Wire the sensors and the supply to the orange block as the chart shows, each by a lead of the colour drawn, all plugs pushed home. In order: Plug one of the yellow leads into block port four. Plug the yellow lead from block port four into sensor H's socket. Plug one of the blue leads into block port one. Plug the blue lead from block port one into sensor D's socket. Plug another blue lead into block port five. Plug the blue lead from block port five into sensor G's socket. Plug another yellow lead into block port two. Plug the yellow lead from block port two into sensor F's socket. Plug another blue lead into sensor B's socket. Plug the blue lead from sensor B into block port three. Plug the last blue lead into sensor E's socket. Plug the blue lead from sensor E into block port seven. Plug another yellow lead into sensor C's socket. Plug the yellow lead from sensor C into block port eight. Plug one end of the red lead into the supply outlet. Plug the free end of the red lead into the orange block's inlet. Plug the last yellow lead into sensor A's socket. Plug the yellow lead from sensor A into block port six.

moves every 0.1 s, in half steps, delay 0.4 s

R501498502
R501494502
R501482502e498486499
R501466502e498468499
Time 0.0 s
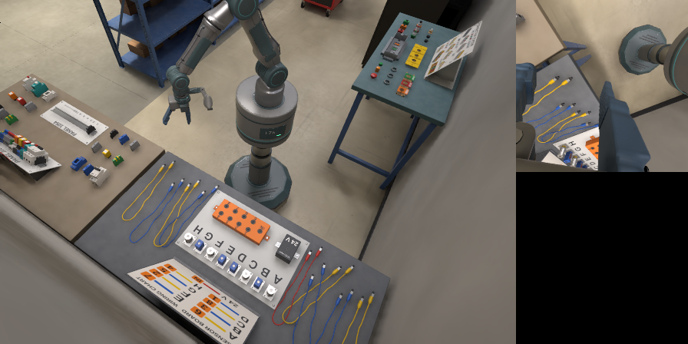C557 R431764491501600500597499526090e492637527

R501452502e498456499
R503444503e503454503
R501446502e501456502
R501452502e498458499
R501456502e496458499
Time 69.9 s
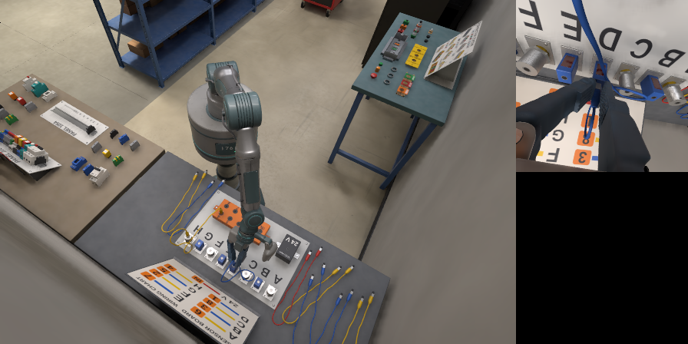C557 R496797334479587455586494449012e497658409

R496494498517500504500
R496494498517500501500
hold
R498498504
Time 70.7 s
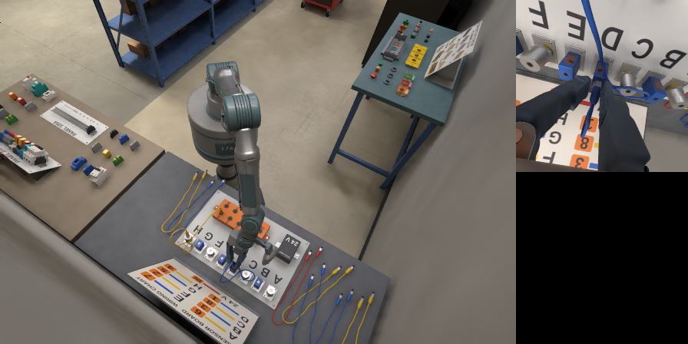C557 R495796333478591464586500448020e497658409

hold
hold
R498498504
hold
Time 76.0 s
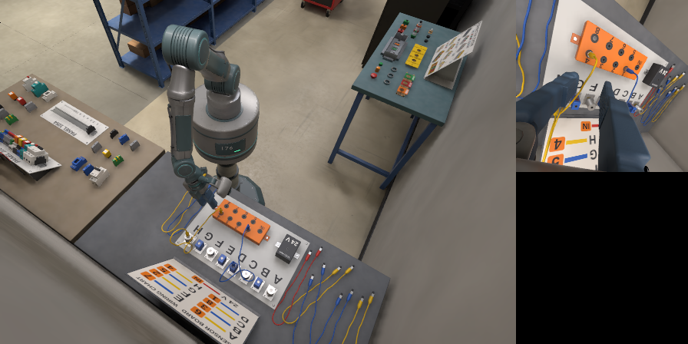C557 R469770390539592491583461460038e453625434

R464518564534488494500
R474518549528490496500
R483512530518492497500
R493506516510496498500
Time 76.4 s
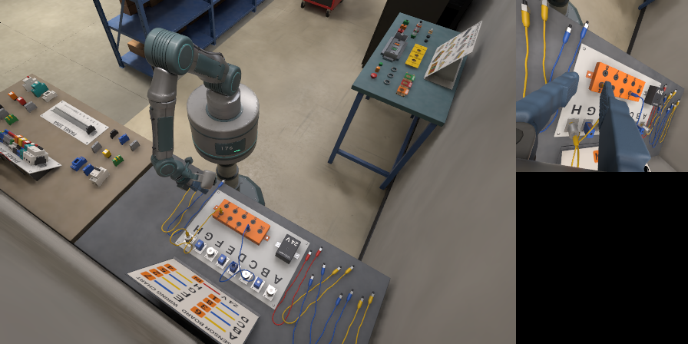C557 R459772407549586515581462455038e443630432

hold
hold
hold
hold
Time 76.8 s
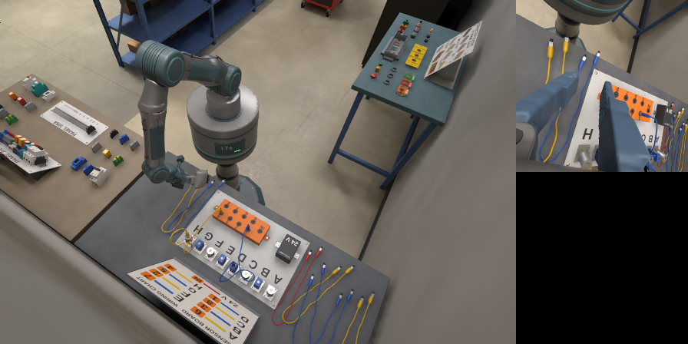C557 R454775415550580532582467454038e439636429

hold
R504500501
hold
hold
hold
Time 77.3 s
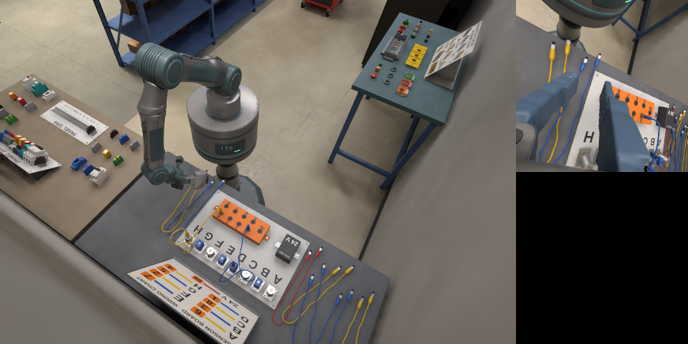C557 R454775415550580533582467454038e439636429

R509504521506500497500
R518512540514502496500
R519520546523502494500
R516526536531502493500
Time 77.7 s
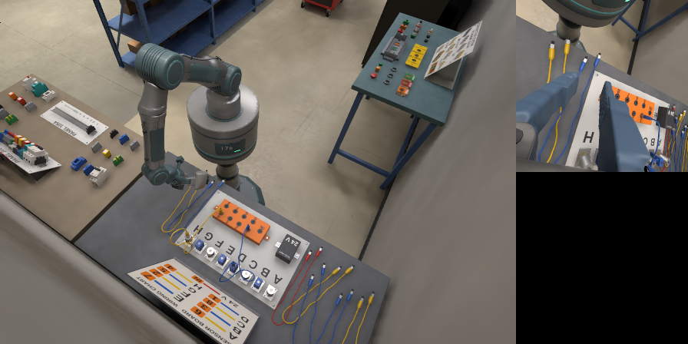C557 R454775415550580533582467454038e439637428

R510532527537500492500
R510536523538500494500
R507538521538498496500
R505540519538496498500
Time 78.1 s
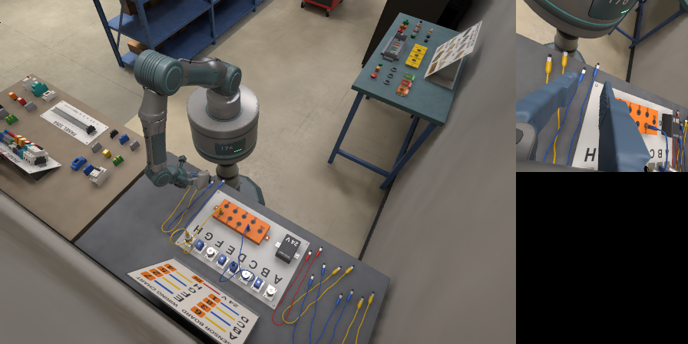C557 R457779422554572544581471448038e437643423

R504540515536494500500
R504540513535492502500
R504544511525494501500
R504544509512498499500
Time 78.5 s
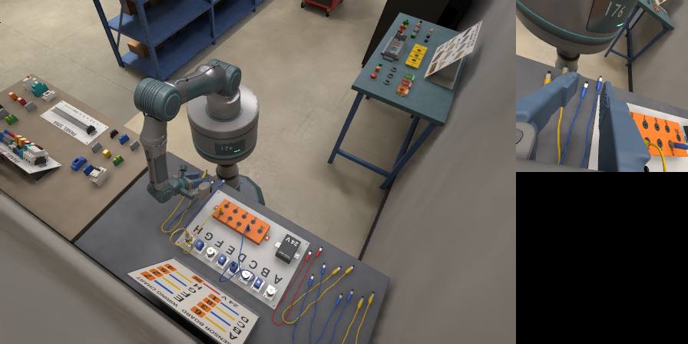C557 R459787426555555562581484443038e435661413

R502528508
hold
hold
hold
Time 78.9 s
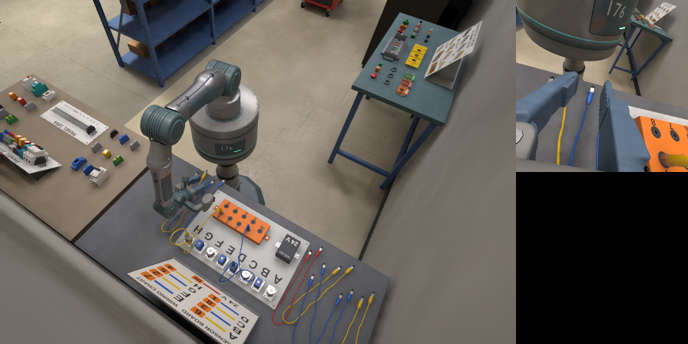C557 R459796428552543574583495444038e436678407

R508510512500500500483
R516522527
R521530536500502500500
R520528532
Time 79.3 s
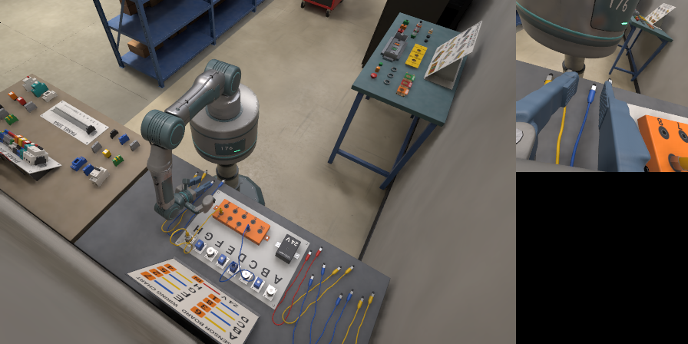C557 R459798428553543574583495444038e436679407

R512528519500502500500
R507526508
R501522504
R501516502
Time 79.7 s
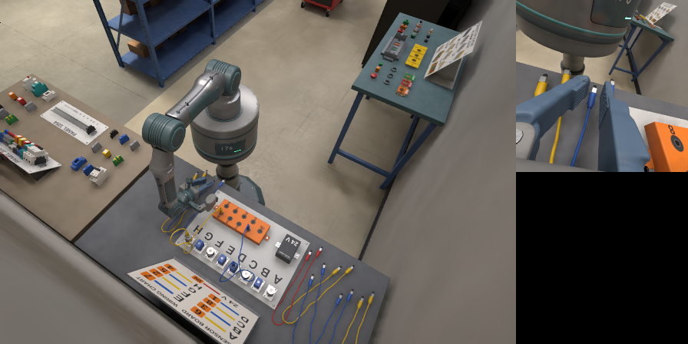C557 R462803434553542573582495443021e436683406

R499512502
R499508502
hold
hold
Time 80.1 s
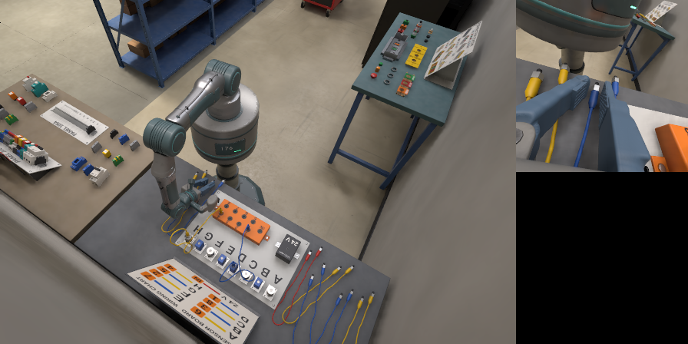C557 R463808435554542573582495443021e436688405

R499502504499500502479
hold
hold
hold
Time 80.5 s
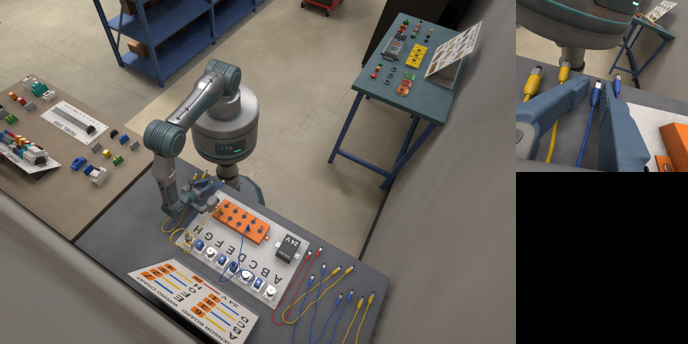C557 R463809435554542573582495443021e435689405

R499500504
R501490504
R501478504
R501458502
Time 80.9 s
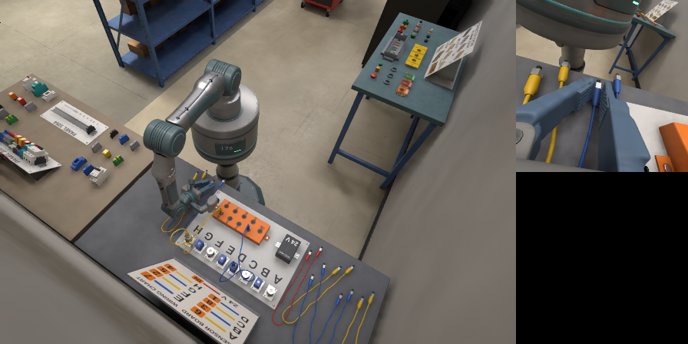C557 R463809435554542573582495443012e435689405

R501446502
R503458501
hold
hold
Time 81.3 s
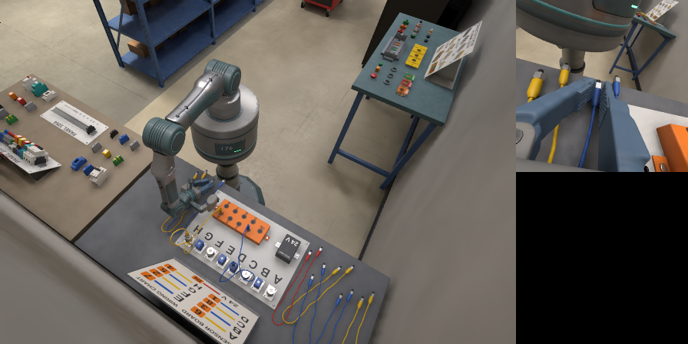C557 R463805435553543573582495443012e436685406

hold
hold
hold
hold
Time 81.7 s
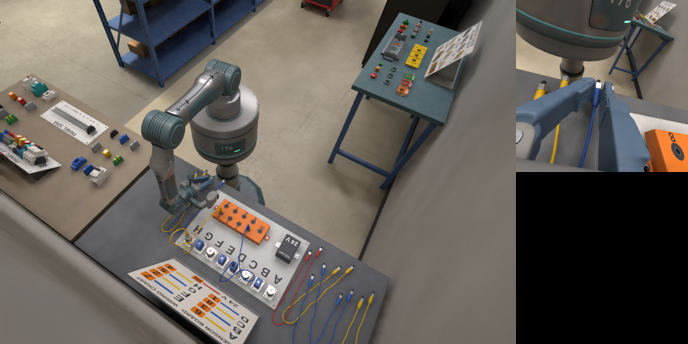C557 R463800435553543573582495443012e436680407

R498494501
R490474495496502501500
R481450487492504503500
R470426479487506506500
R461412473486504507500
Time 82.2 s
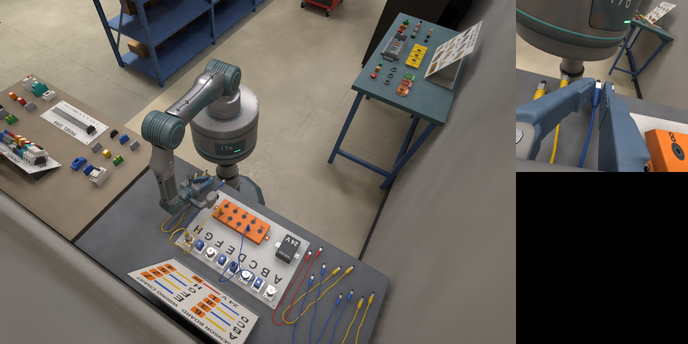C557 R463800435553543573582495443012e436680407

R456404470484504508500
R455404469483502511500
R453406466481502512500
R451408465482502513500
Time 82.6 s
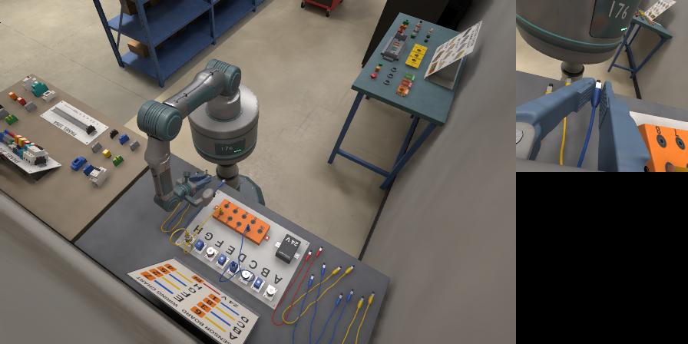C557 R458790431554549568580494441012e434664413

R450410464481502511500
R448410463479502513500
R447410462479502515500
R447410462478502518500
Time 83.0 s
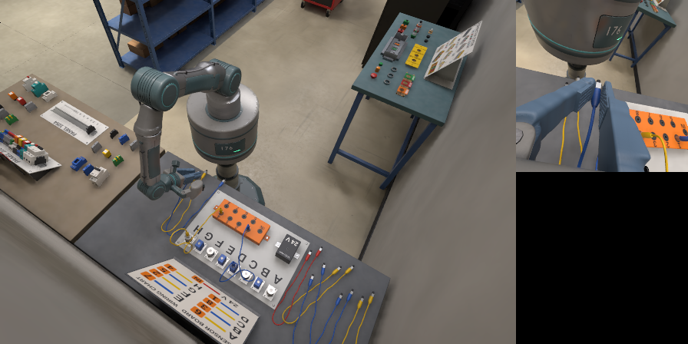C557 R448770424551562560580492440012e435643425

R450408463477500517500
R453406467479500516500
R457402469479500516500
R460400472478500518500
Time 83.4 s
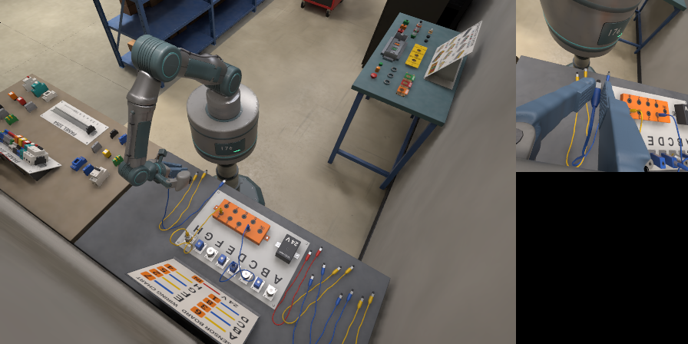C557 R437752416545575548579491440012e438628438

R468396477478498518500
R473394483479498520500
R480392486481498519500
R485390488480498517500
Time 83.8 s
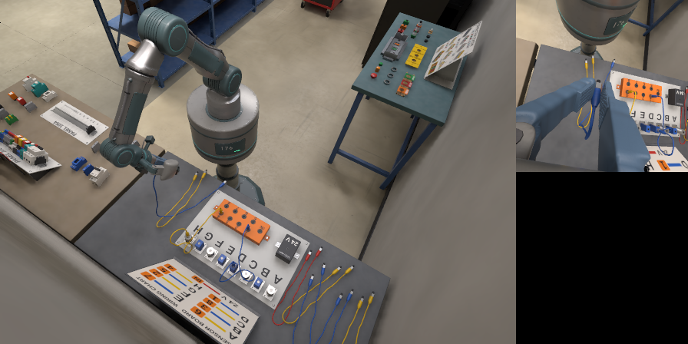C557 R427733408536586536580491441012e444617450

R490388492480496517500
R492388495478496518500
R497388499478498518500
R498392501480498517500
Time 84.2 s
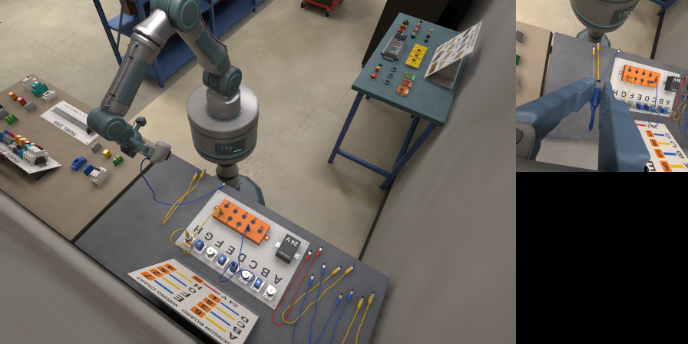C557 R421712404523595522582493443012e453608464

R498408501485498514500
R497430499487498510500
R499442498489498509500
R500444500489498509500
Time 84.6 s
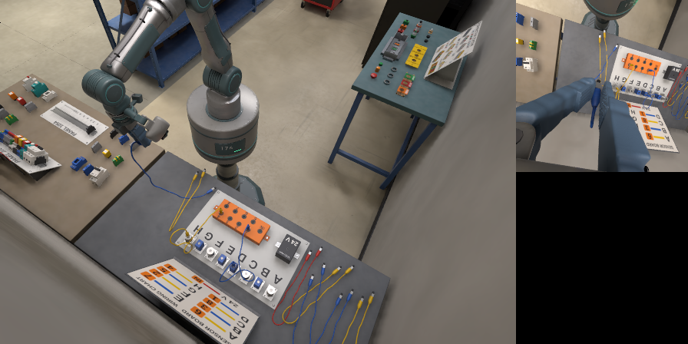C557 R420689402510599508584496446012e462602478

R502442503489498509500
R502442503489500509500
R501442502489500509500
R500442500489498509500
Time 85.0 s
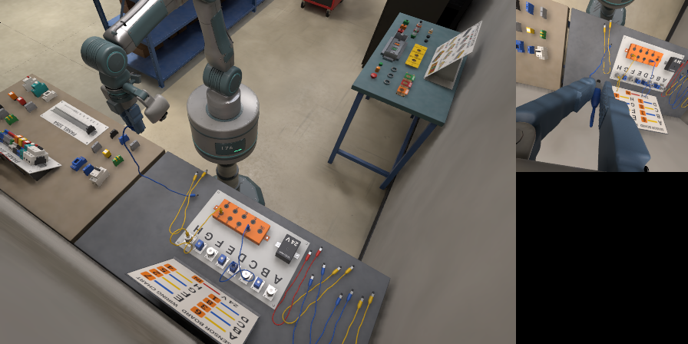C557 R419675402502600499585497448012e466601485

R498440501489498509500
R499442503489500509500
R501442502487500510500
R503442501486500508500
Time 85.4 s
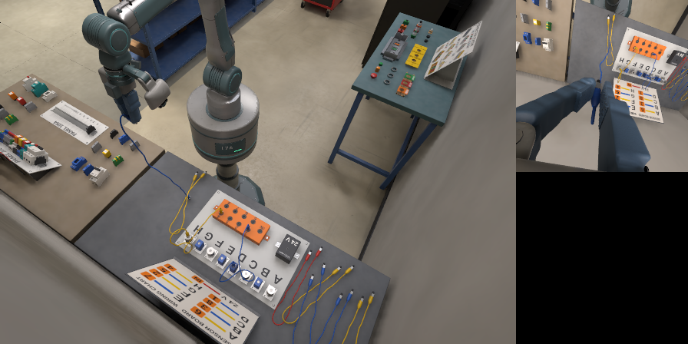C557 R419663402496600491586499448012e470600490

R500440500486500508500
R498444501488500507500
R501464502
R502484503497500502500
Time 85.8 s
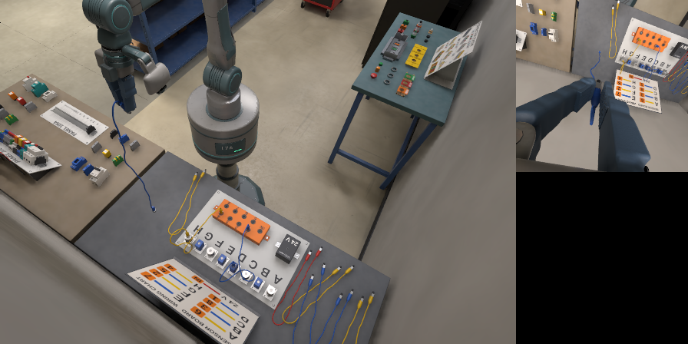C557 R418652401490598483586500449012e472599494

hold
hold
hold
hold
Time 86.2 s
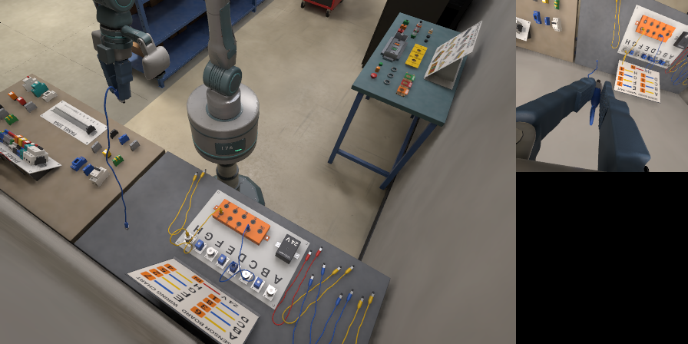C557 R418643401486596477586500449012e474599496

hold
R501498506
hold
hold
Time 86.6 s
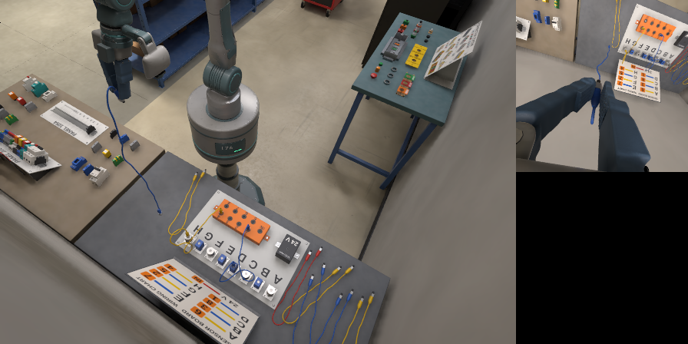C557 R418643401486596476586500449012e474599497

hold
hold
hold
hold
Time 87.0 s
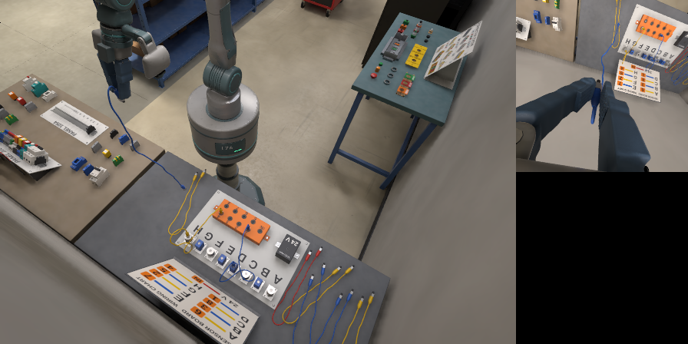C557 R418643401486596476586500449012e474599497

hold
hold
hold
hold
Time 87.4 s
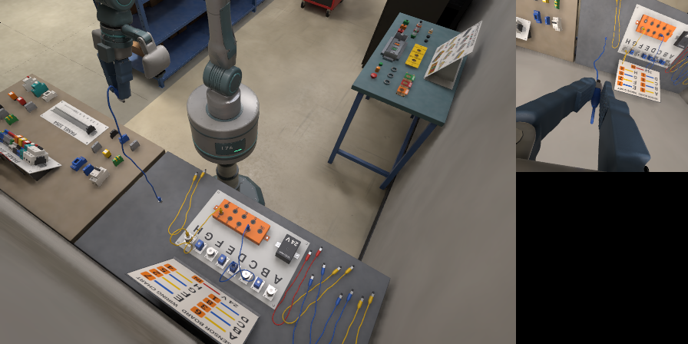C557 R418643401486596477586500449012e474599497

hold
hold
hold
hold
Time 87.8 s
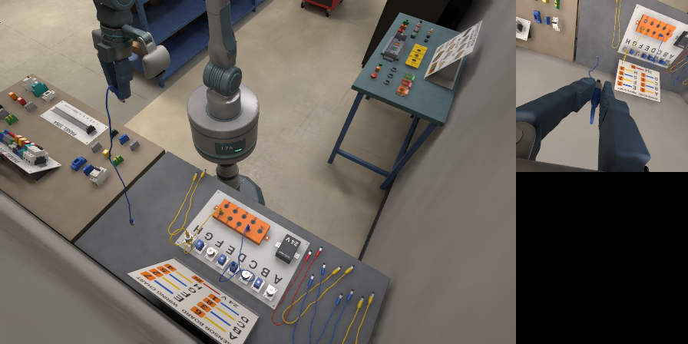C557 R418643401486596477586500449012e474599497

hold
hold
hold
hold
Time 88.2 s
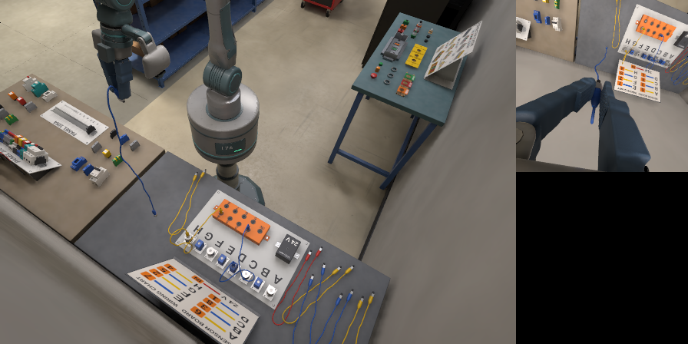C557 R418643401486596477586500449012e474599497

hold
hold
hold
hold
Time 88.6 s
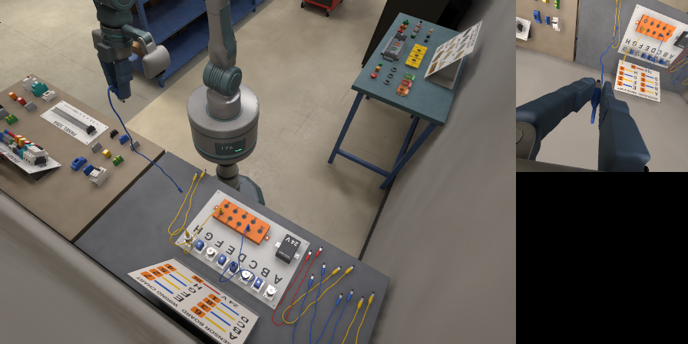C557 R418643401486596477586500449012e474599497

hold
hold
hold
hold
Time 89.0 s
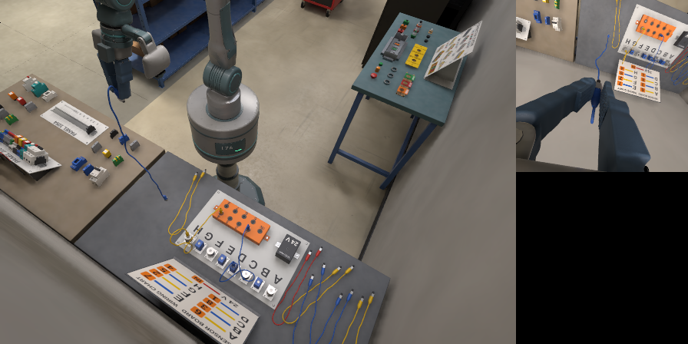C557 R418643401486596477586500449012e474599497

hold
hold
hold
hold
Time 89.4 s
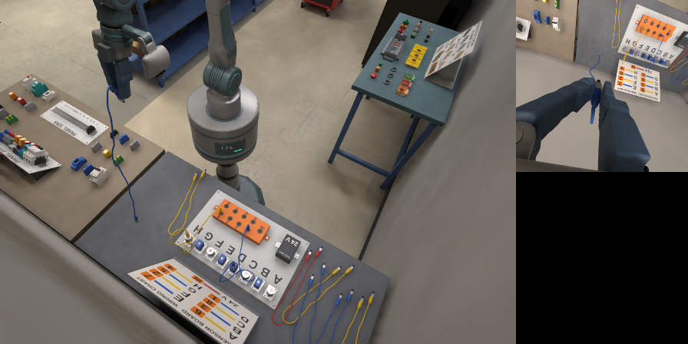C557 R418643401486596477586500449012e474599497

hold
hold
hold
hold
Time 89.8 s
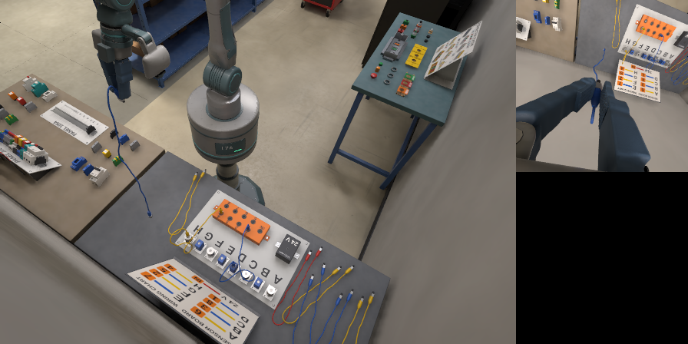C557 R418643401486596477586500449012e474599497

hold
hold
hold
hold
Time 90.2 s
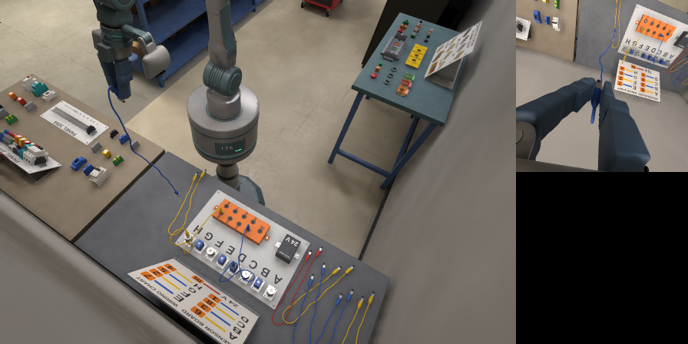C557 R418643401486596477586500449012e474599497

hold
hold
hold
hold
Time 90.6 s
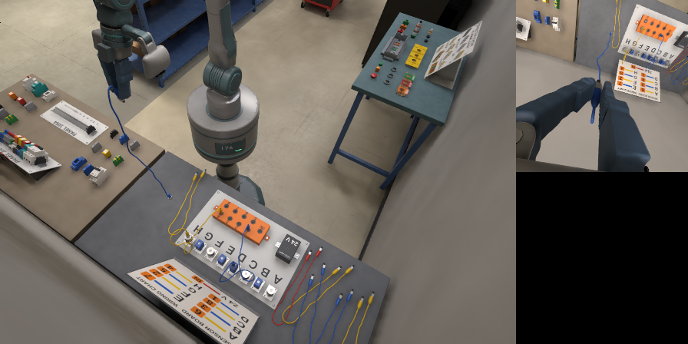C557 R418643401486596477586500449012e474599497

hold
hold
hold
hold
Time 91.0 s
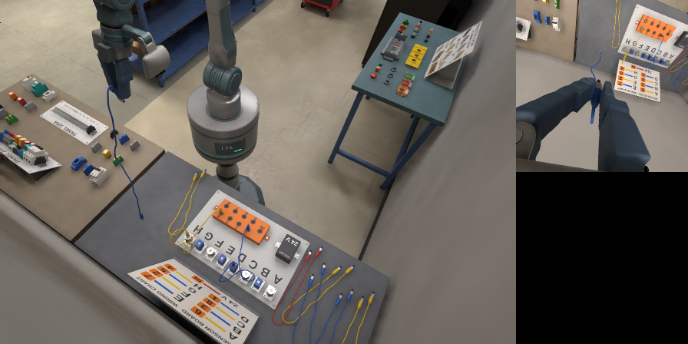C557 R418643401486596477586500449012e474599497

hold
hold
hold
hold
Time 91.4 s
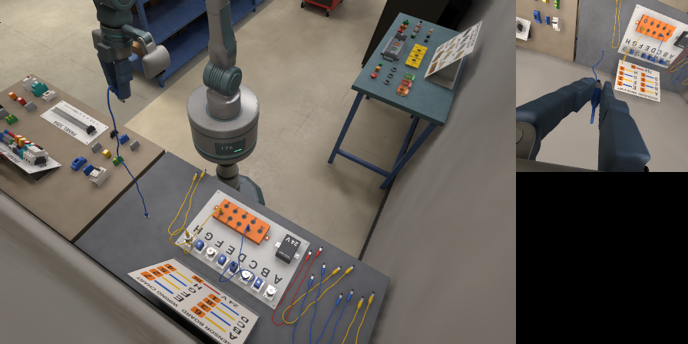C557 R418643401486596477586500449012e474599497

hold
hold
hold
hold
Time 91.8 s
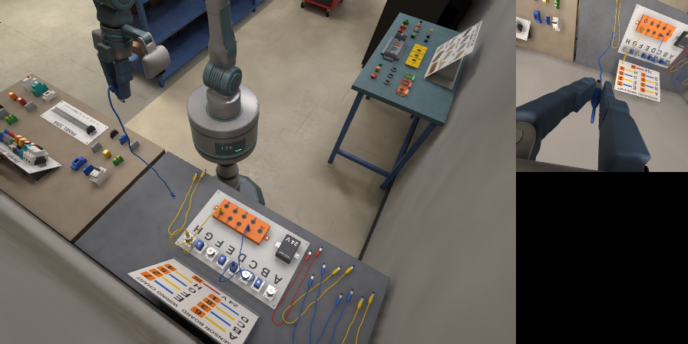C557 R418643401486596477586500449012e474599497

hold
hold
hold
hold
